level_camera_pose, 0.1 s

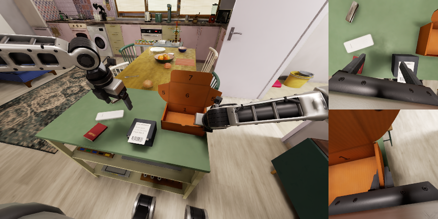R 193 417 353, 12 80 59, 98 0 -20, 8. L -187 288 345, 5 97 24, 94 3 -35, 97. Base. Camera 437, 0 68 73, 100 0 0
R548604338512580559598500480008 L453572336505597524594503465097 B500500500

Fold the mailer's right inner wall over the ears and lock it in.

R548605337512579560598500481006 L441574330505598521593503463097
